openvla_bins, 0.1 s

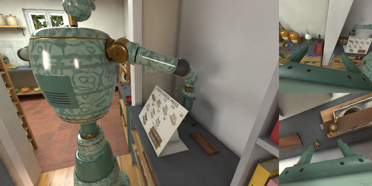R 355 100 974, -2 94 34, -19 -34 92, 79. L -521 -434 1143, 88 33 35, 18 46 -87, 110. Base. Camera 593, -1 -93 -38

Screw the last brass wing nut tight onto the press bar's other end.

133 139 124 129 142 133 182 128 128 128 128 128 128 255 128 128 128
